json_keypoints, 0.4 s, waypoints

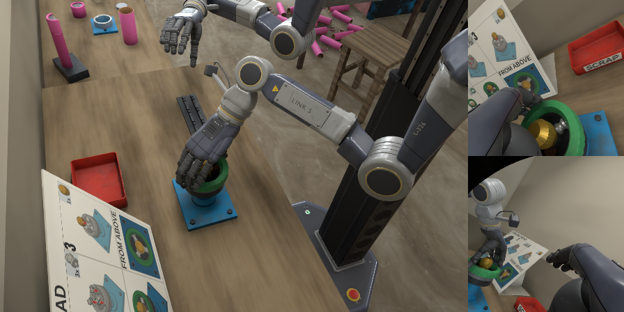R 390 -291 213, 31 69 -65, 43 51 74, 96, tips 15 -12 123, 21 106 124, 4 106 125, -13 107 122, -28 104 102. L 427 -11 120, -1 0 -100, -93 -37 1, 96, tips 15 11 123, 21 -108 123, 4 -107 124, -13 -103 122, -28 -101 104. Base. Camera 578 496 761, -26 -61 -75, -94 33 6
{"right": {"points": [352.8, -373.5, 291.6, 365.0, -320.3, 170.0, 415.0, -261.1, 256.3], "thumb": [15.0, -12.1, 123.1], "index": [21.1, 105.7, 124.2], "middle": [4.0, 106.4, 125.3], "ring": [-12.5, 106.7, 121.6], "little": [-28.1, 104.4, 102.2]}, "left": {"points": [427.9, -10.1, 240.4, 373.2, -31.9, 120.9, 481.0, 10.7, 119.9], "thumb": [14.6, 10.9, 122.9], "index": [21.3, -107.8, 123.0], "middle": [3.7, -107.4, 124.1], "ring": [-12.6, -103.4, 121.8], "little": [-28.1, -101.4, 103.9]}, "base": [0.0, 0.0, 0.000]}

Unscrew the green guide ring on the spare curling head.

{"right": {"points": [353.3, -374.1, 291.2, 365.4, -320.9, 169.6, 415.5, -261.6, 255.9], "thumb": [14.9, -12.0, 123.1], "index": [21.1, 105.6, 124.3], "ring": [-12.6, 106.7, 121.6]}, "left": {"points": [431.7, -7.4, 238.9, 413.3, -58.5, 119.0, 449.4, 43.3, 118.8], "thumb": [15.2, -27.1, 124.9], "index": [19.9, -85.3, 127.9], "middle": [3.8, -95.4, 125.8], "ring": [-12.0, -98.7, 122.6], "little": [-28.4, -103.0, 103.6]}, "base": [0.1, 0.1, 0.000]}
